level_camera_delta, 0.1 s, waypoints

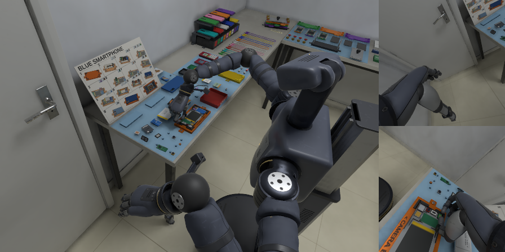R 5 776 836, 4 100 -3, -57 0 -82, 3, tips 18 33 106, 18 59 108, 7 44 66, -10 42 58, -22 41 53. L -64 581 274, 0 100 0, 93 0 -37, 96, tips 15 12 123, 21 -106 124, 4 -106 125, -13 -107 122, -28 -104 102. Base. Camera 800, 5 69 72, 100 -7 0

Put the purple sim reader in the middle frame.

R500493500500501500502t500499500i500502500m500500506r500497504l500499504 L500500500 B500500500
